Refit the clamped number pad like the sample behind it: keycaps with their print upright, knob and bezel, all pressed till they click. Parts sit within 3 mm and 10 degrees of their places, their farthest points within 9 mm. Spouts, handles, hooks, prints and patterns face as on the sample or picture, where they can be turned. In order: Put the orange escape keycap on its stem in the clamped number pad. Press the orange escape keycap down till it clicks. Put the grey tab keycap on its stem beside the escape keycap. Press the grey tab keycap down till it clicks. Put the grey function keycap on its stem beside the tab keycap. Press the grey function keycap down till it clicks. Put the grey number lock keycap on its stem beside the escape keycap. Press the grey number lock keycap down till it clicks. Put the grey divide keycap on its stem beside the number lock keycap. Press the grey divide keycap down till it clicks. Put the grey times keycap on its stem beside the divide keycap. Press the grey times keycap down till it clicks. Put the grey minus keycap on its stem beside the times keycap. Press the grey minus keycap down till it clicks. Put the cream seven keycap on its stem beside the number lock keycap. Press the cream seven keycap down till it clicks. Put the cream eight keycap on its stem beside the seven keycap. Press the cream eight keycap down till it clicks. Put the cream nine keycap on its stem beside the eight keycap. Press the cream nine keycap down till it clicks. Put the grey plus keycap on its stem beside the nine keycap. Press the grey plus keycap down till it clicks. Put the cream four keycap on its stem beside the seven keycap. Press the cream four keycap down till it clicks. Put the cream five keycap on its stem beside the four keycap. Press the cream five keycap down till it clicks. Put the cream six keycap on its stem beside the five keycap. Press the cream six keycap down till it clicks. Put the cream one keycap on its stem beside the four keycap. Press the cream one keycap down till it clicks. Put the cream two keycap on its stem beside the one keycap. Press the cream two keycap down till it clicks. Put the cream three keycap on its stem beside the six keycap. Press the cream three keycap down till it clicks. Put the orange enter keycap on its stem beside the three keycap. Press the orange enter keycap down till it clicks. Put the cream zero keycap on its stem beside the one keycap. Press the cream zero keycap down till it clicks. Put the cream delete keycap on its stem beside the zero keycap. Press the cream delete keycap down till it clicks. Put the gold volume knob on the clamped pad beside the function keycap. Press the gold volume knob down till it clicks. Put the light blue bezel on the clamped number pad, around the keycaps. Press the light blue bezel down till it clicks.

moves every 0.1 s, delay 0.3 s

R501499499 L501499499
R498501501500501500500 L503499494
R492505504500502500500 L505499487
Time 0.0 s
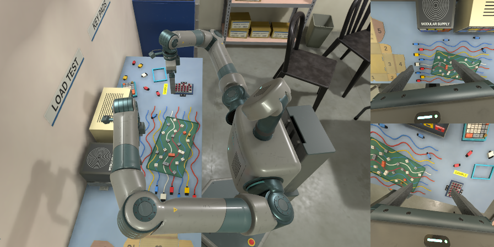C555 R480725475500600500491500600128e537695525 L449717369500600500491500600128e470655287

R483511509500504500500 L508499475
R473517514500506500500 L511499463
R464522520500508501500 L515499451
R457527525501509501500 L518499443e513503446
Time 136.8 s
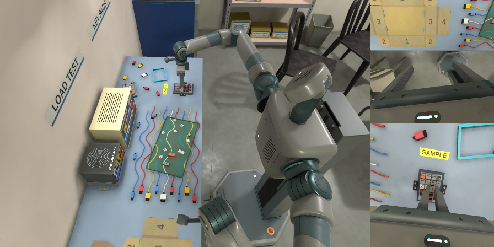C555 R492773521500600500506500600016e574699542 L516717285500600500491500600128e564675220

R501499499
hold
hold
hold
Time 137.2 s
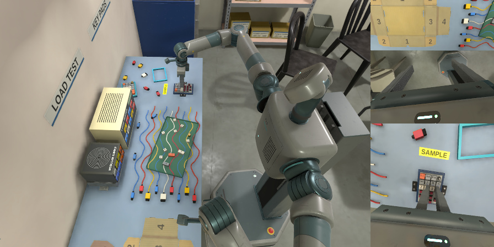C555 R492775521500600500506500600020e574699542 L516717285500600500491500600128e564675220

hold
R501497499
R501495499500500500480
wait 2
R501498500
R501500500
R501506500
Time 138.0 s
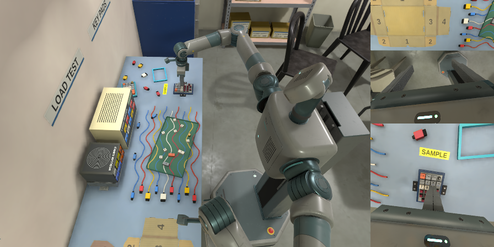C555 R492774521500600500506500600000e574699542 L516717285500600500491500600128e564675220

R501514500
R501519499
R501524499
R501526499
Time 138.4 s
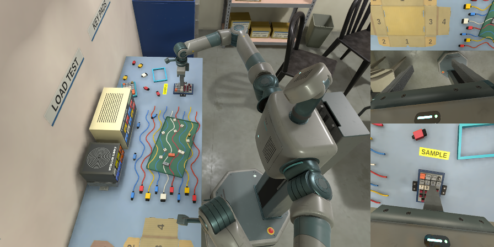C555 R492775521500600500506500600000e574699542 L516717285500600500491500600128e564675220

hold
hold
hold
hold
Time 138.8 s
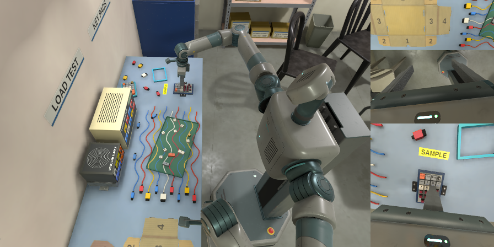C555 R492775521498600501506499600000e574699542 L517717284500600500491500600128e564675220

hold
R501512499
R501498498
R500488493
R498481484499501499526
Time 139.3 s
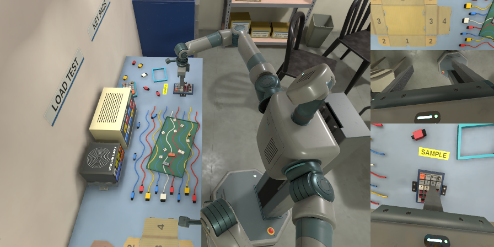C555 R492775521498600501506499600000e574699542 L517717284500600500491500600128e564675220

R496480466499502500500
R495486449500503500500
R492494438500503500500e468507494
R490498434500504500500e461508491
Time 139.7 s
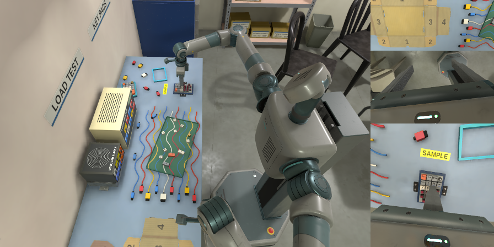C555 R491772518500600500506500600022e572700542 L516717285500600500491501600128e564675220

R489499434500504500500
R490499434500504500500
R491499433500504500500
R491499433499504500500
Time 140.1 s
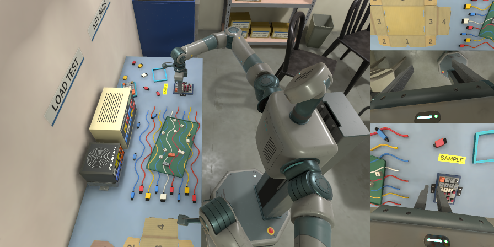C555 R489770501500600500510500600026e564701540 L516717285500600500491500600128e564675220

R490499433499503500500
R490499433499503500500
R490500433500503500500e447509470
R490499433500504500500
